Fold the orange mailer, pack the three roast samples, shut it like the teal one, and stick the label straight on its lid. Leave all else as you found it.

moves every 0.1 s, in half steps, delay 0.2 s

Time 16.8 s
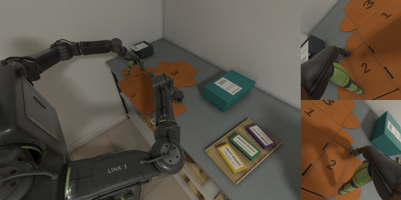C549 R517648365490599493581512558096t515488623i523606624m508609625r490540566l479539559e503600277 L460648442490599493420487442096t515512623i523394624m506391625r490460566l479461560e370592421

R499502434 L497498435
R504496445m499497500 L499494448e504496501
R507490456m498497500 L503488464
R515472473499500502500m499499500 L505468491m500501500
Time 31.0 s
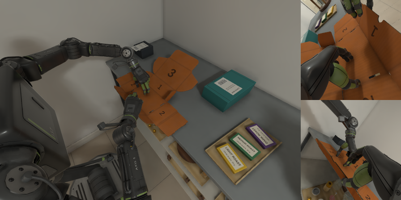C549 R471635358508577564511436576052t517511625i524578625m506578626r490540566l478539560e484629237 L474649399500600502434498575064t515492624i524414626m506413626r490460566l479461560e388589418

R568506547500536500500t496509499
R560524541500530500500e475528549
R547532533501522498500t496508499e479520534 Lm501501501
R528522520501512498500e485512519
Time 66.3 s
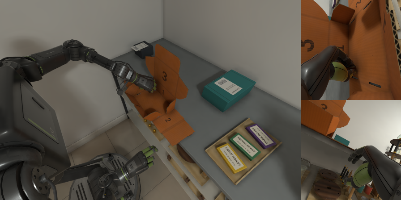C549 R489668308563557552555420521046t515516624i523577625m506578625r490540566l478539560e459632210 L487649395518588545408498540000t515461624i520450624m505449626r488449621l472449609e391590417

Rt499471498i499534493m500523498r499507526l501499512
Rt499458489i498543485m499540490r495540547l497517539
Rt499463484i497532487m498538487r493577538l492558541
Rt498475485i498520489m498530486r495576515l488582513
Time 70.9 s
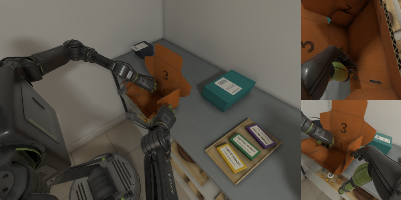C549 R497627332475585546562478576096t515490624i520600626m504602626r487602621l472601604e500581217 L488649395518588544408499539000t516461624i521449624m505448625r487449620l472450609e391590417

R479508515519512482500t500490498i501511498 Li500505498r501503499l501504498
R490512508527502478500i502515497
R497518503532492473500i502509497
R501522498532488471500
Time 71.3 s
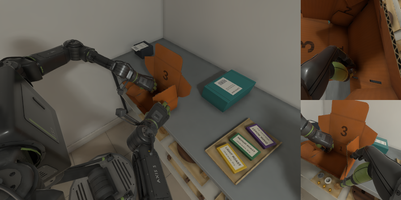C549 R493627337487583554567467567085t515499626i520598626m504600626r487602621l472601604e501589221 L488649395518588544408499539000t516461624i521448624m505448625r487449620l472450609e391590417

R501522498532488473500e464550472
R501522498529490475500i502500501
R498520499526494474500i501497501
R493514502518510480500i501496502
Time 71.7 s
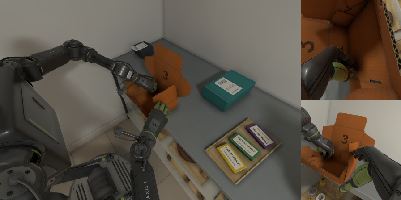C549 R494631338498569572553440559096t515493624i521607623m504602626r487602621l472601604e494601215 L488649395518588544408499539000t516460624i521448624m505448625r488449621l473450609e391590417

R487506509509530490500i501495502
R482502514503542495500i501495502
R479502515499546496500i500495502
R479502515499546498500i500495501
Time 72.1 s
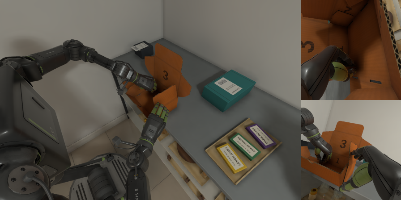C549 R494633338513558580548425546095t515493624i522605624m504602626r487602621l472601604e487613215 L488649395518588545408499539000t516460624i521448624m505448625r488449621l473450609e391590417

R481502516499546498500i500495501e466576572
R486500515496534499500
R493496513i501496501
R501492513492494508500
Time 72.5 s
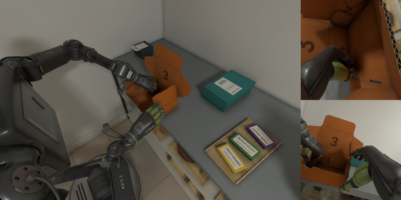C549 R491633340541556572559424526094t515493624i521602625m504602626r487602621l472601604e481628227 L488649395518588544408499539000t516460624i521448624m505448625r488449621l473450609e391590417

R507488512486480523500i501497501
R509488513484472531500
R507488512483470533500i501499500
R504490509488478524500
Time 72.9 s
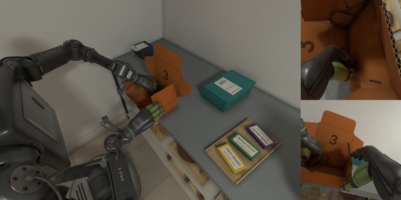C549 R491632343536564568565431531093t515493624i521600626m504602626r487602621l472601604e483628231 L488649395518588545408499539000t516460624i521448624m505448625r488449621l473450609e391590417

Ri501500500
hold
Ri501501500
Rt500502500i501499500m500498500r500497500l500503498 Lt508469484m500506497l501505498
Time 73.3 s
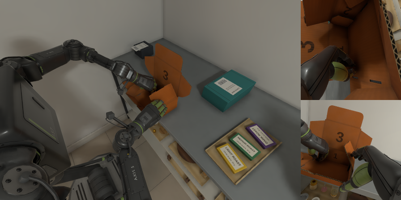C549 R492631344515573566570445546092t515493624i521599626m504602626r487602621l472601604e490619229 L488649395518588545408499539000t516460624i521448624m505448625r488449621l473450609e391590417

R498502506495506497500t500512500i501489500m500489500r500487500l500496502 L492522500
R498502508491518494500t500512500m500489500l500496502e501520542 L491526502
R499502510492520492500t500508500i500488500m500489500r500488500l500496502e498526547 L491528502t504470485i499513494m500509495r500502499l500501500
R501502511496516491500t500494500i500487500m500488500r500490500e492524537 L491528502
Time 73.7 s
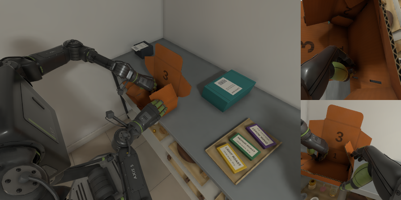C549 R492631344518574564571445544081t515499625i521597625m504595626r487594621l472600605e490620230 L488649395518588545408499539000t516460624i521448624m504448625r488449621l472450609e391590417

R505504512499512489500i500487500r500495500
R507504512504508486500t500512500i500496501m500501500r501500500l501490503
R506506510506508485500t501529498i500492501m500501499r500503500
R506504510507508483500t502541495i500488500m500498499r500502500
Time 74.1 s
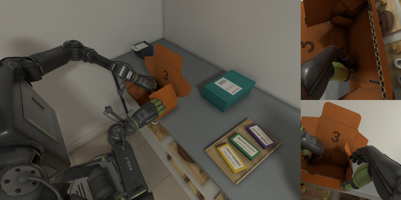C549 R493630346531573561571439536072t515497625i520587625m504582626r487583621l472597606e489624237 L488649395518588545408499539000t514461624i520449624m503449625r487448621l472449609e391591417

R504502509504506486500t502529495l500498501
Rt501518496i500482498m500490499r500494500l500494501
Ri501487498m500490499r500488500l500488500
Rt500502500i501493499m500494500l500489500
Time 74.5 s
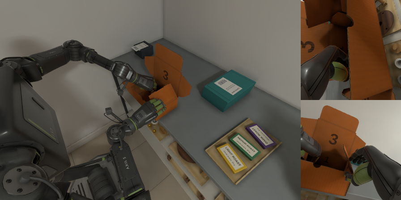C549 R495631347541567562566431531036t516530623i520581626m504581625r488586621l473588609e486628239 L488649395519588545408500539000t514461624i520449624m503449625r487448621l472449609e391591417

Rt500496501i501500500m500500501
Rt500494501i501501500m500503501
Rt500498500i501497500m500498500r500494500l500495500
Rt499499500i500497500r500495500
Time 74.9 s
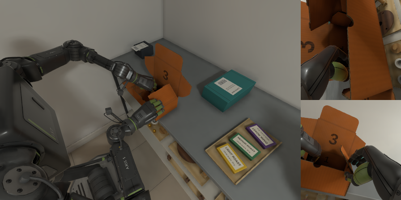C549 R495630347541567562566431531031t516528623i520575625m504574625r488574621l473576609e486628239 L488649395519587545408500539000t514461624i520449624m503449625r487448621l472449609e391591417

Rt499499501i500498500
hold
Rt500498500m499500500
Rt500498500i501499500
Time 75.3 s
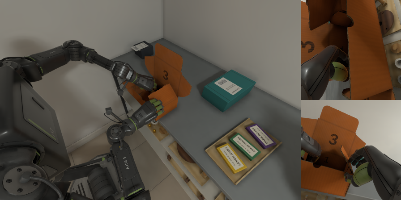C549 R495630347541567562566431531033t515525624i520575625m505572625r488569621l473571609e486628239 L488649395519588545408500539000t514461624i520449624m503449625r487448621l472449609e391591417

hold
Rt500491501i501504501m500507501r500510500l500510500
Rt500490501i500507501m500508501r500512500
Ri500507500l500509500
